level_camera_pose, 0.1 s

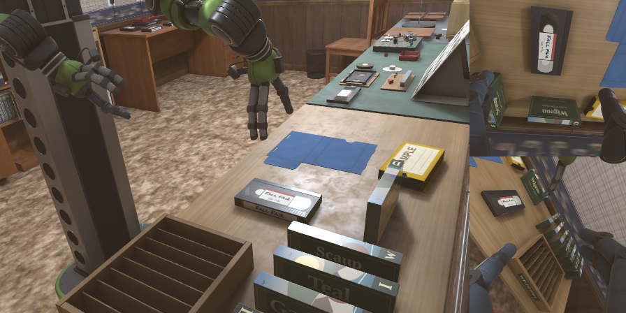R -262 246 753, 87 37 -33, 14 -83 -54, 80, tips 0 -49 146, 12 48 147, -12 48 147. L 63 319 761, 15 98 -9, 53 0 85, 126, tips 0 75 145, 12 -74 147, -12 -74 147. Base. Camera 541, -4 47 88, 100 8 0
R435561438587537467514417446080t500500500i500500500m500500500 L516580440515598491553500585126t500500500i500500500m500500500 B500500500

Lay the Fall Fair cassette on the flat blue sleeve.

R435570438587537467514417446080 L516588440
